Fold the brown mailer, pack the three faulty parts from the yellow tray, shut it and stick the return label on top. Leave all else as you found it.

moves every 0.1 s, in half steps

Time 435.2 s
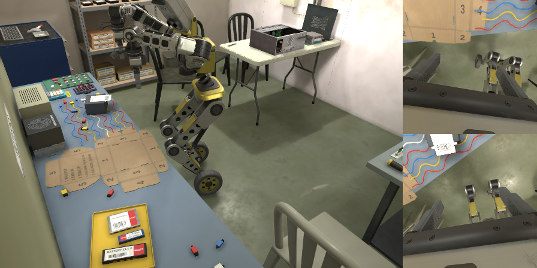C533 R396629644500600500475500597110e404589714 L430635566500600500474500597110e500595563

hold
B500500502
B500500507
B500500515
B500500523
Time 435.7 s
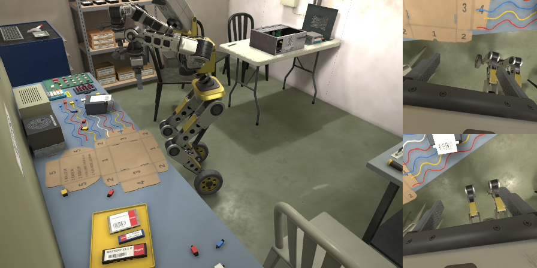C533 R396629642500600500472500596110e403589712 L433635565500600500472500596110e503595564

B501500531
R501500498 L503500499 B501500538
B501500545
B500500551
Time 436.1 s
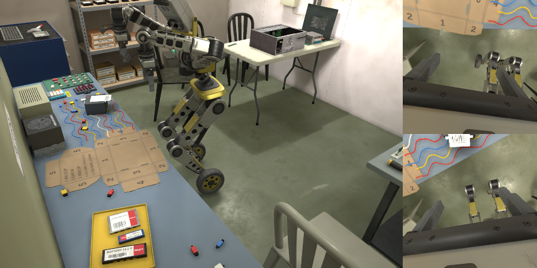C533 R401629632500600500462500593110e400589703 L446635560500600500462500593110e516596566

B500500557
B501500562
B501500568
B501500572
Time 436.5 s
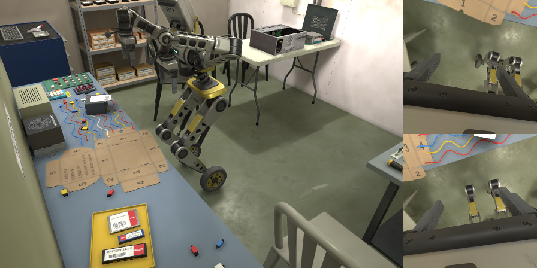C533 R412629617500600500446500584110e398589686 L469635554500600500446500584110e537596573

L503500499 B501500576
B501500579
R501500498 B501500582
B501500584
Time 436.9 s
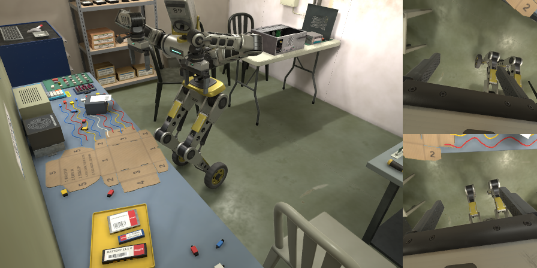C533 R430629601500600500428500569110e400589665 L500635553500600500428500569110e562596587

B501500585
B501500585
B501500584
B501500583
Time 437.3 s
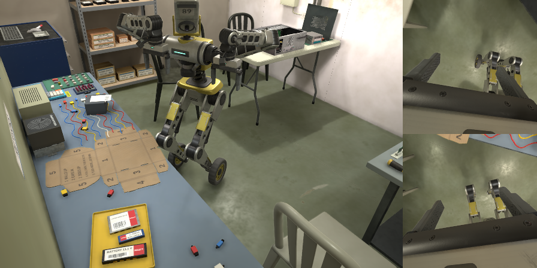C533 R453629589500600500413500549110e408589644 L532635561500600500413500549110e584596609

B501500582
B501500580
B501500576
B501500572
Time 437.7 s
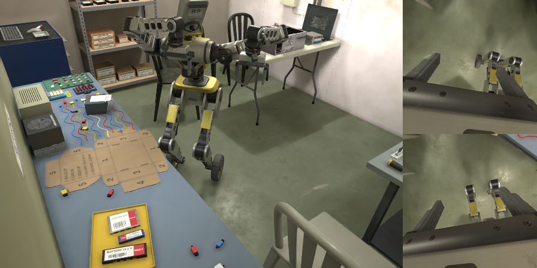C533 R476629584500600500404500527110e419589626 L560635575500600500404500527110e598596634

B501500568
B501500564
B501500558
L498500499 B501500552
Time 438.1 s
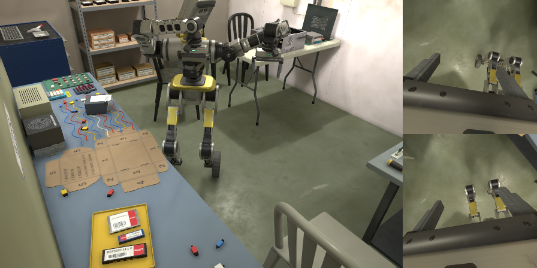C533 R495629583500600500400500508110e432589614 L580635590500600500400500508110e606596656

R497500501 B501500545
B500500539
B500500531
B500500524
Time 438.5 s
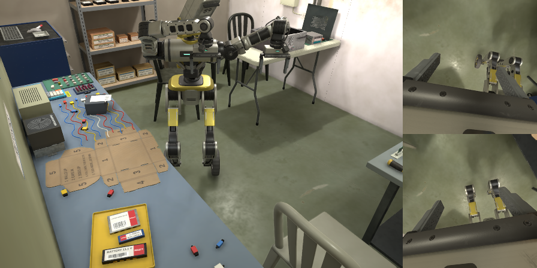C533 R507629585500600500400500496110e440589607 L590635602500600500400500496110e608596670

L498500499 B501500516
R498500499 L497500496 B500500509
hold
R498500499
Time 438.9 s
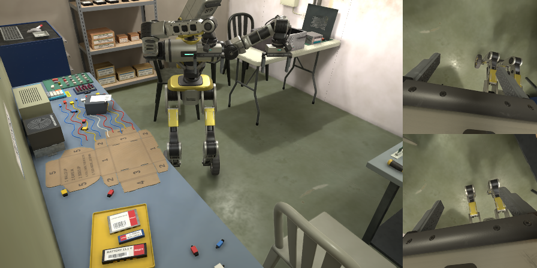C533 R510629585500600500400500493110e442589606 L592635605500600500400500493110e608595674

hold
hold
hold
hold
B504500502
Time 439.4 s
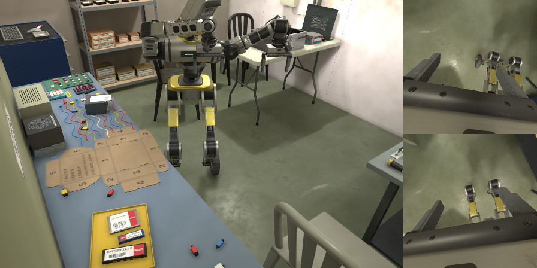C533 R510629585500600500400500493110e442589606 L592635605500600500400500493110e608595673

B511500506
B520500510
B528500515
B535501519
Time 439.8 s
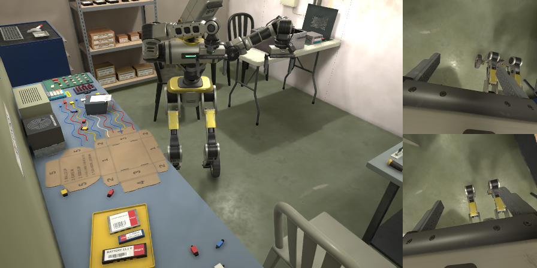C533 R514629577500600500401500489110e445589597 L596635599500600500401500489110e609595669

B542501522
B548501525
B554501529
B560502532
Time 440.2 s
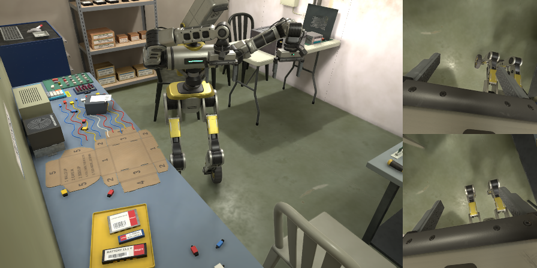C533 R525629558500600500402500481110e454589575 L604635587500600500402500481110e612595659

L502500501 B564502534
B567502536
R502500501 B569502537
B572503538
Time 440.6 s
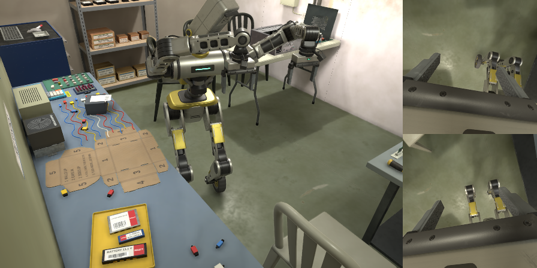C533 R542629534500600500404500471110e469589544 L618635572500600500404500471110e617595644

B573503539
B572503539
B571503538
B569502537
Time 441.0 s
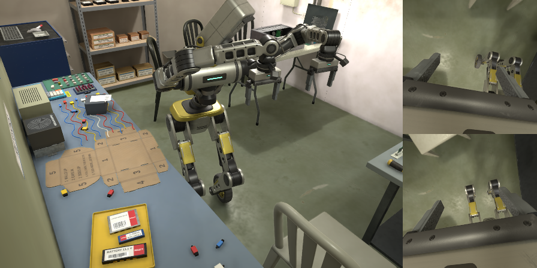C533 R563629511500600500408500460110e490589512 L634635557500600500408500460110e625595629

B566502535
B562502533
B558502531
B552501528
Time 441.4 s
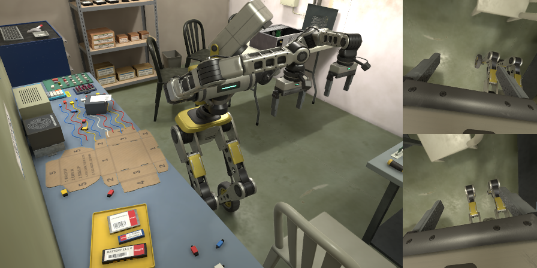C533 R583629493500600500413500451110e510589486 L649635546500600500413500451110e633595616

B546501525
B540501521
L500500500 B533501518
R498500499 B525500514
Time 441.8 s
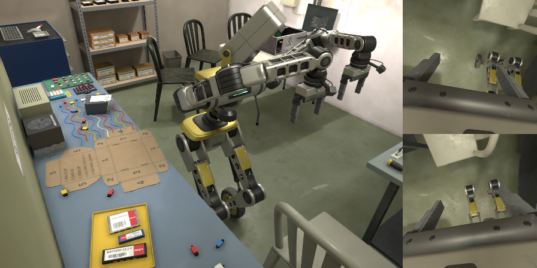C533 R596629483500600500416500446110e525589470 L659635540500600500416500446110e639595608

B517500509
B509500505
hold
hold
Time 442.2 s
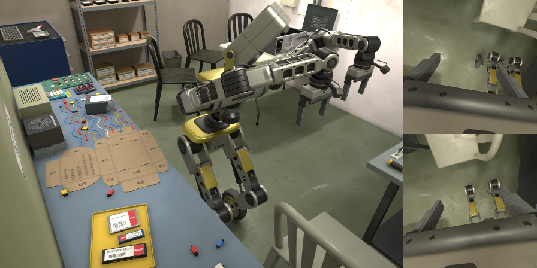C533 R598629481500600500417500445110e529589466 L661635539500600500417500445110e641595606

hold
hold
hold
B500500499
B500500494
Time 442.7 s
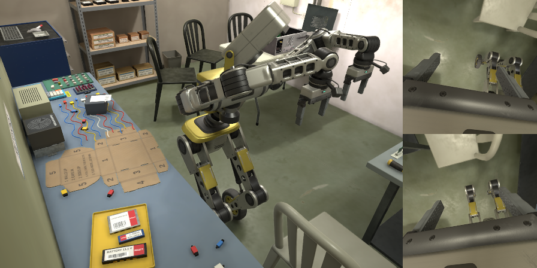C533 R598629481500600500416500445110e529589466 L660635538500600500416500445110e641595606

B500500488
B500500481
B500500474
B501500467
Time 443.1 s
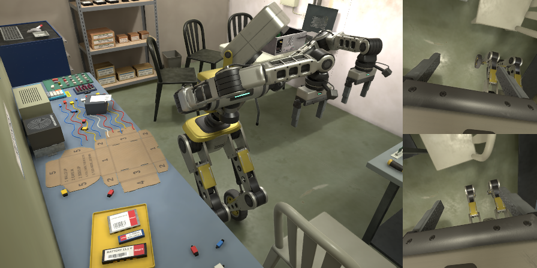C533 R593629477500600500413500451110e524589467 L659635530500600500413500451110e644595600

R498500499 L499500497 B501500462
B501500456
B500500450
B500500445
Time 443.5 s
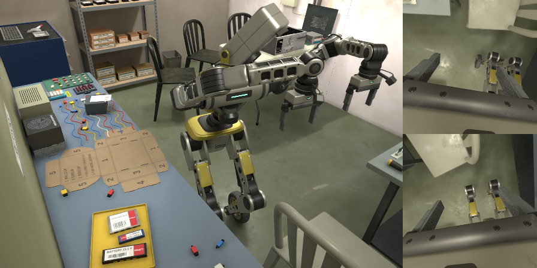C533 R582629469500600500407500463110e513589468 L654635512500600500407500463110e648595585

B500500440
B501500435
B501500431
R498500499 B501500428
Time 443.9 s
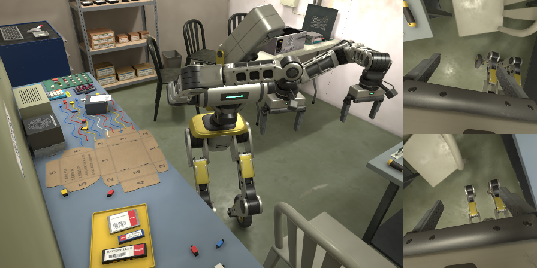C533 R564629460500600500402500482110e496589472 L644635488500600500402500482110e652595561

L498500499 B501500424
B501500421
B501500418
B501500416
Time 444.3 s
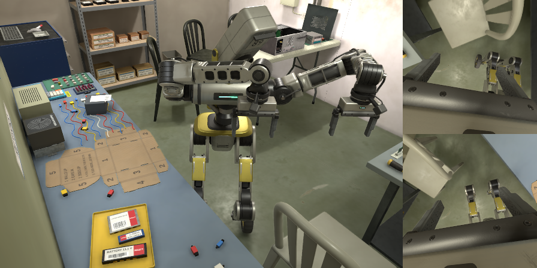C533 R540629454500600500400500506110e478589482 L624635463500600500400500506110e650595532

B501500415
B501500414
B501500414
B501500414
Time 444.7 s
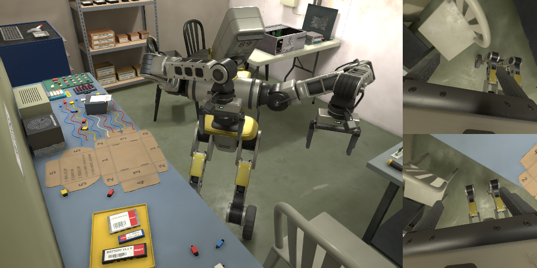C533 R514629454500600500405500531110e461589497 L598635441500600500405500531110e640595502

B500499414
B500499415
B501500417
B501501420
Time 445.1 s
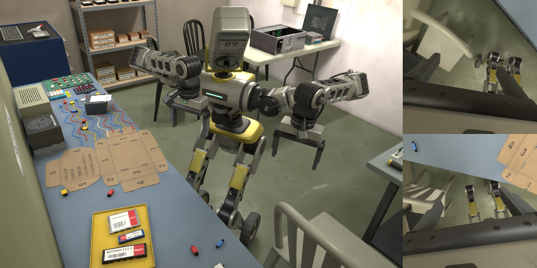C533 R489629461500600500416500554110e449589516 L567635427500600500416500554110e624595476

L501500498 B501500422
B501500425
B501500428
B501500433
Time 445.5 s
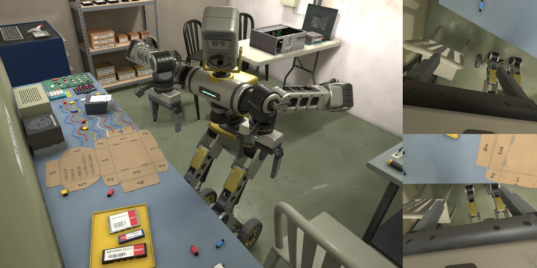C533 R470629472500600500430500571110e442589535 L538635422500600500429500571110e603595456

B501500437
B500500442
B500500447
L502500501 B500500452
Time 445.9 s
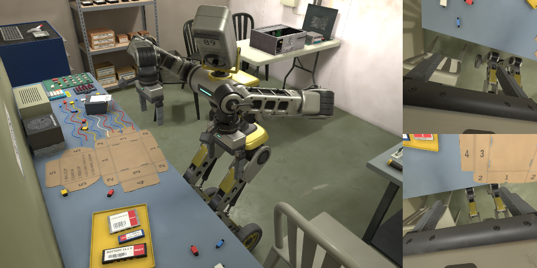C533 R457629483500600500442500582110e440589550 L516635422500600500442500582110e585595445

R501500498 B501500458
B501500464
L503500499 B500500470
B500500477
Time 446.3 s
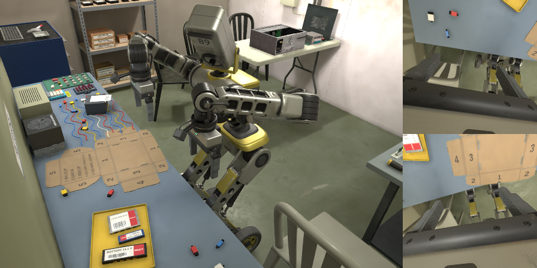C533 R450629491500600500451500587110e440589560 L503635424500600500451500587110e573595439

B500500484
R501500498 L501500498 B500500490
hold
hold
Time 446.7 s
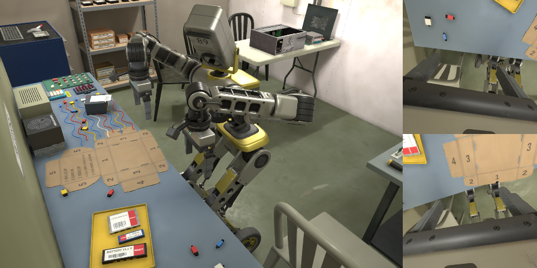C533 R449629493500600500453500588110e441589563 L500635425500600500453500588110e569595438

hold
hold
R494504506500500500488
R464520532498502499500
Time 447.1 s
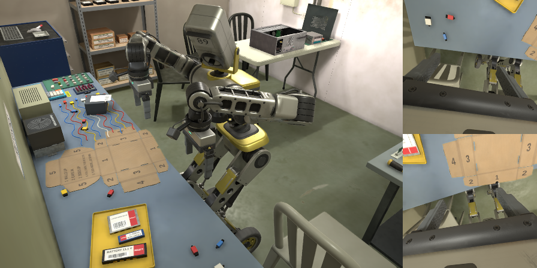C533 R448630493500600500453500588098e440589563 L500635425500600500453500588110e569595438

R429538561497502498488
R413548577497502498500
R413548577497502498489
R416548577497502498500e461530586
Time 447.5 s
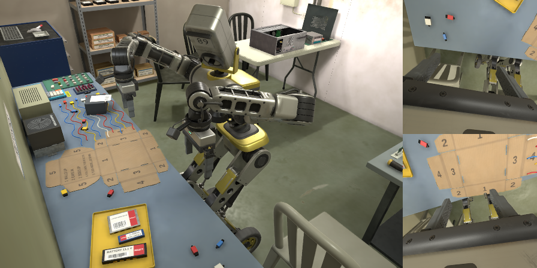C533 R430640509501600497455504589075e429595580 L500635425500600500453500588110e569595438

R414548576497504498488e471530585
R413548577497504498500
R413548577497502498488
R416548577497502498500
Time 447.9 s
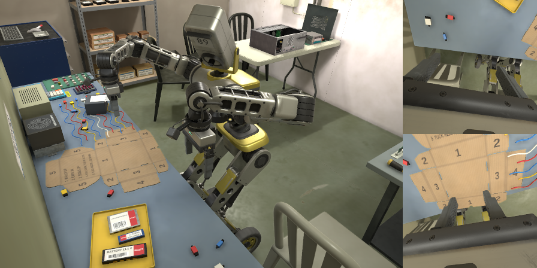C533 R411650526503600494457507590051e423603598 L500635425500600500453500588110e569595438

R414548576497502498488
R413548577498504499500e496534560
R417548575498504499494e499528550
R432538560497502501500
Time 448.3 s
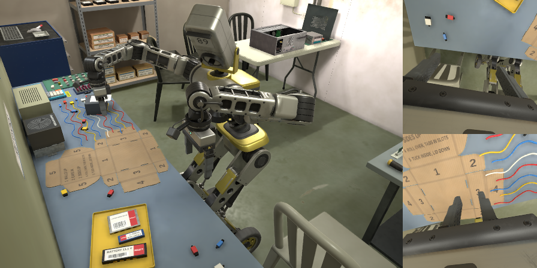C533 R393660542504600491459510591033e422610610 L500634425500600500453500588110e569595438

R451528543497502501500
R474514522
R492504507500500500500
hold
hold
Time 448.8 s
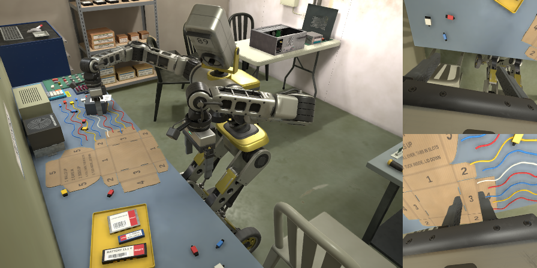C533 R388663546504599490459510591033e422613614 L500635425500600500453500588110e569595438

hold
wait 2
L498502499497502501500
L495504497496506503500
L490506494494510503500
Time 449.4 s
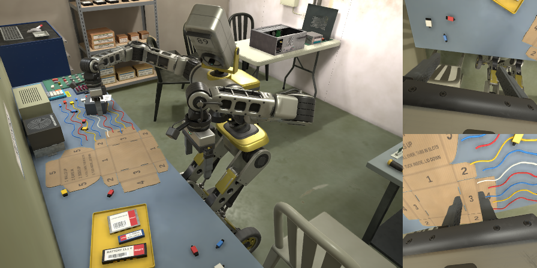C533 R388663546504599490459510591033e422613614 L499635424499600499455501589110e569595437

L484508491491512504500e497490505
L480512491488516505500e496486507
L476514489484522505500e497488505
L473514487481528505500e497490505
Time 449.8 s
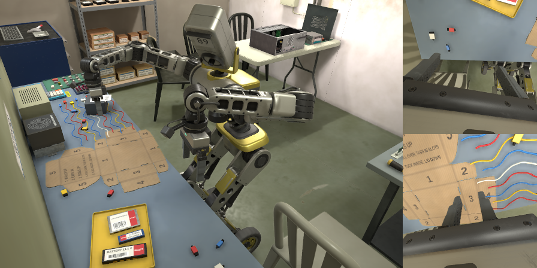C533 R388663546504599490459510591033e422613614 L495637422496599490466508594110e568593438

L469514485478532506500e498488508
L465514485476538507500e498486508
L462514486473542508500e500486509
L459514486470548508500e501486510
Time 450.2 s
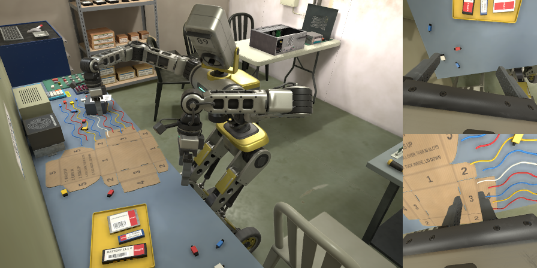C533 R388663546504599490459510591033e422613614 L488641419486596475492524597110e567590440

R500500500 L459510486468554507500e503486511
L458504488464558507500e508488511
L457498490458562509500e513490514
L459486491453566510500e523494515
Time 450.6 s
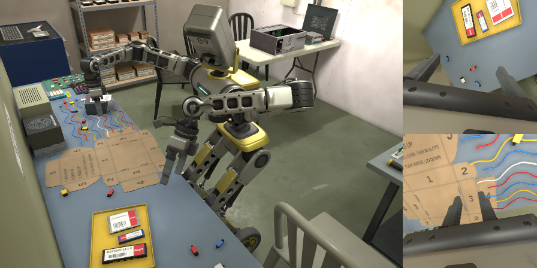C533 R388663546504599490459510591033e422613614 L479642416467586460529549582110e569587443

L463472493450568511500e535500515
L471460495449564513500e544510515
L479452497450556516500e550520512
L484446500453550519500e551530510
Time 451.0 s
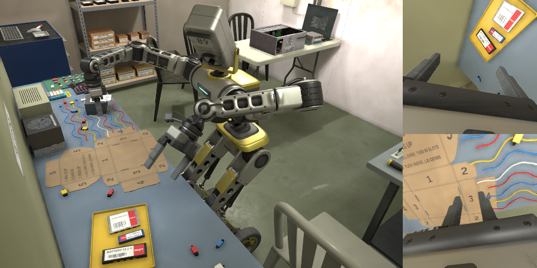C533 R388663546504599490459510591033e422613614 L472634415440565454552576538110e577589446

L485442506454546520500
L486438513452542521500
L485436519451540523500e539548499
L482434524449542526500e533558491
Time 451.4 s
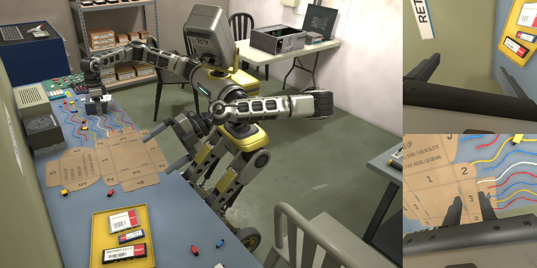C533 R388663546504599490459510591033e422613614 L469621418417537459544589491110e587598447

L479432525447542530500e523568483
L475434525446540531500e508576473
L466442524444540535500e488586459
L454452525441540536500e465590448
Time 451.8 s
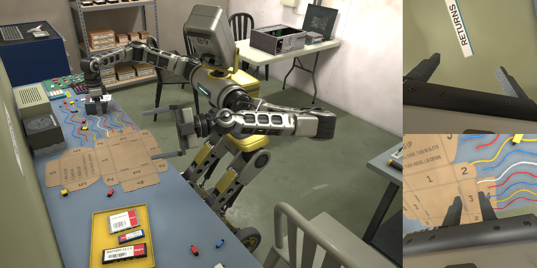C533 R388663546504599490459510591033e422613614 L464607423402503479514583446110e589614441

L444468535441538536500
L435482546440536533500
L428494563439536528500
L426506580437536527500
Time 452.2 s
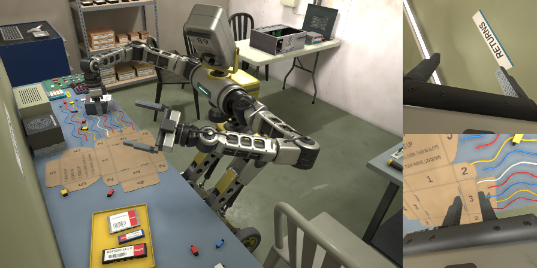C533 R388663546504599490459510591033e422613614 L450603433403477512478550416110e574629430

L425516600433538525500e396532465
L428526616432538524500e396514474
L437534630427540523500e393496482
L445548634426542522500e391486490
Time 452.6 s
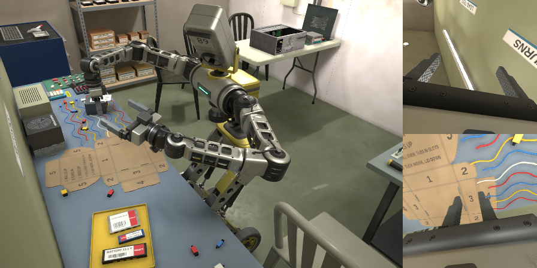C533 R388663546504599491459510591033e422613614 L435608457417477551448498415110e551633424

L455558633423544523500e394476498
L467570628422546521500e399466508
L478578616422546521500e404456515
L486586598423546519500e412450522
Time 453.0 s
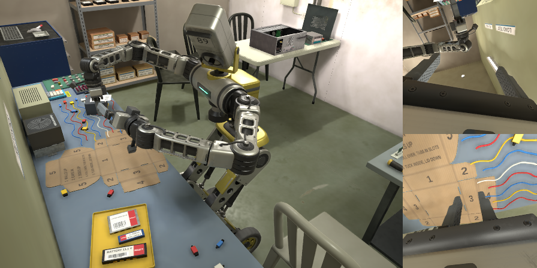C533 R388663546504599491459510591033e422613614 L427622484442505581429448453110e529627425

L492588576424544517500e420444528
L497588554425544515500e429440533
L503586531425542511500e438442537
L503578511429540508500e445440540
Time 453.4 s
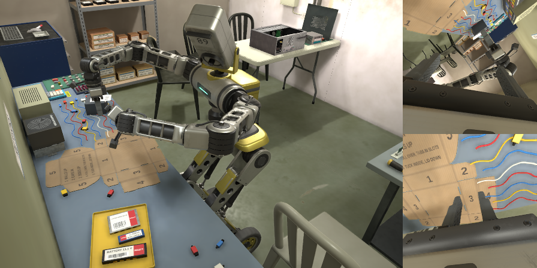C533 R388663546504599490459510591033e422613614 L426641497467547582430429513110e514615432

L504568493433538506500e453442543
L504556477436536503500e458444546
L502544464439532503500e466448545
L501532457443528500500e471452543
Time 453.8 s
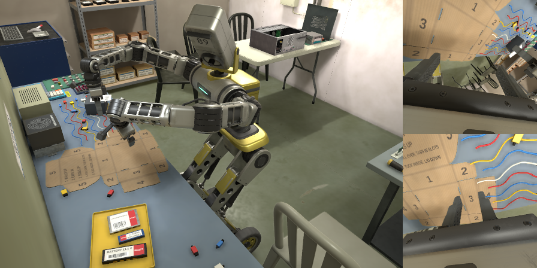C533 R388663546504599491459510591033e422613614 L427654493484581557443446561110e505603441

L501522453448524498500e478458540
L501512453454520497500e480462539
L500504454460516498500e486468533
L499498461464514498500e491472529
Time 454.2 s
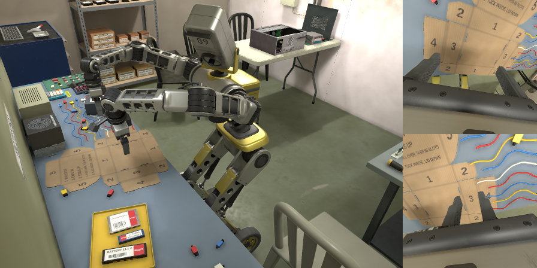C533 R388663546504599490459510591033e422613614 L427657483493596528454472584110e501595449

L499496465471510498500e491478525
L500496472479508497500e494484519
L500496479485506498500
L500496488491504500500
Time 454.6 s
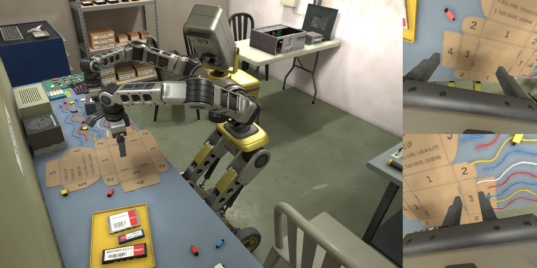C533 R388663546504599490459510591033e422613614 L427656476495599511459488591110e499591453

hold
hold
hold
R493530496 L487536495500498500472e484530491
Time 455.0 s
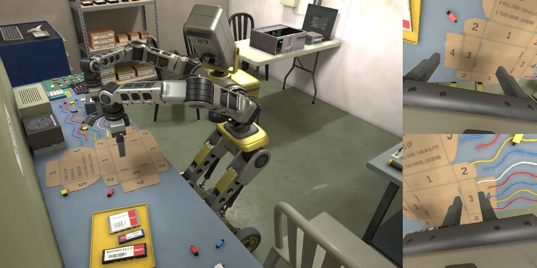C533 R388663546504599490459510591033e422613614 L427656476495599510460489591110e499591454

R483560493 L475572488500498500460
R480578491 L468592484501500498460
R484574491 L468588487500500500460
R490572494 L474592490499500502465
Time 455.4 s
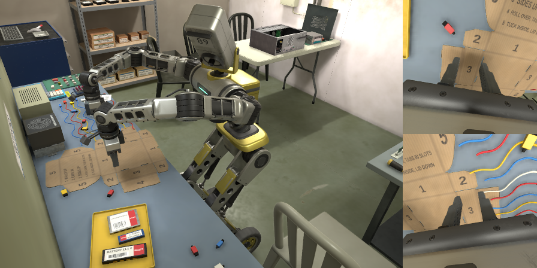C533 R385679544504599491459510591033e420619611 L420675473496599510459489591033e492602453

R490572497 L478596490e474562497
R494560499 L488582493e480556495
R498542499 L497560498500498500500e488538498
R501520498 L499530502e496518500
